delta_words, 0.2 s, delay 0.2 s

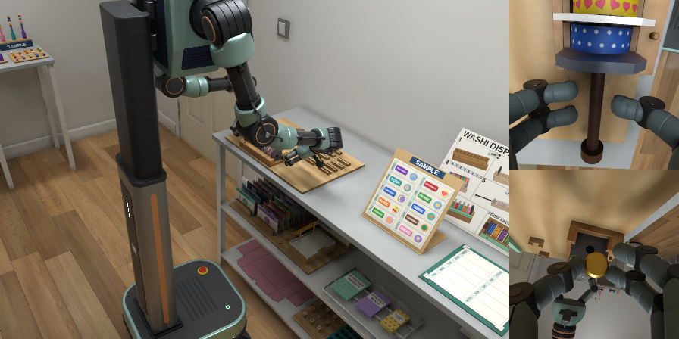R 166 862 1428, -50 64 58, -61 21 -76, 21, tips 0 -17 147, 12 25 147, -12 18 147. L -9 900 1650, 1 100 -2, -78 0 -63, 26, tips 0 22 130, 12 -21 131, -12 -21 130. Base. Camera 943, 2 55 84, 100 -4 0

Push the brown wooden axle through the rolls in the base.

R near 1 close 4t500502499i500500500m500497499 L left 33 up 30 away 38 tipnear 8 ccw 14 tipright 5t500500500i500500500m500500500 B500500500
